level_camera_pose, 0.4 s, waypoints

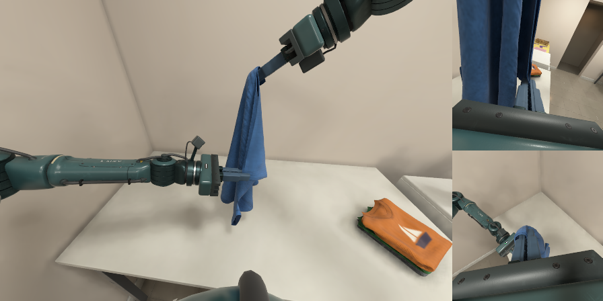R 71 56 361, -69 62 38, 49 0 87, 3. L 50 292 299, 98 17 10, 10 0 -99, 3. Base. Head 8 35. Camera 1440, 0 57 82, 100 0 0
R518514340431562538549500587003 L513573325598517510510500401003 B500500500 E500500

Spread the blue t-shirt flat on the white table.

R522515340435563541548492587002 L503569326595527515513506401003
